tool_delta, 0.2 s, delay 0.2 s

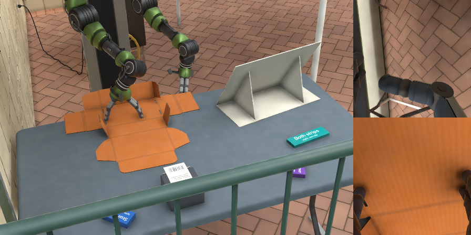R -284 1121 1656, 1 100 0, 99 -1 13, 126, tips 0 -76 145, 12 74 146, -12 74 146. L -36 1195 1909, -16 81 -56, -8 56 83, 30, tips 0 -27 116, 12 -74 146, -12 -74 146. Base. Camera 1876, -3 57 82, 100 5 0

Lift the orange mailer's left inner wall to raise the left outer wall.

R501499508501500500492t500508503i500495502m500494502 L501464467500500500499t500500499i500500500m500500500 B500500500
